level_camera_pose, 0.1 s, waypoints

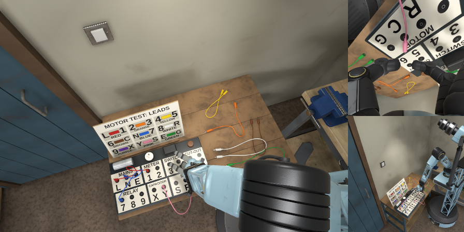R 44 1054 200, 5 96 28, -90 -8 42, 23, tips 0 -24 158, 30 125 157, 0 22 160, -30 125 157. Camera 1172, -6 91 42, 100 6 0
R511763300505596528410492542023t500500500i500500500m500500500r500500500

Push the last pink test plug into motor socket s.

R509768295505596528409492542023t500499500m500501500
